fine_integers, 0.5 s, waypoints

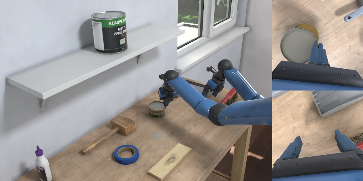R 608 -222 74, 37 -3 -93, -25 -97 -6, 94. L 757 -9 80, 34 -28 -90, -64 -77 0, 1. Camera -33 1133 884, 59 -67 -46, -77 -64 -5
60819,-22158,7363,-30427,4043,-5905,9400,75678,-928,7971,27435,-9999,6333,86

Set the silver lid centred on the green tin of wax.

60805,-22211,7360,-30430,3899,-5877,9400,77565,-3122,5247,27438,-10000,6366,0
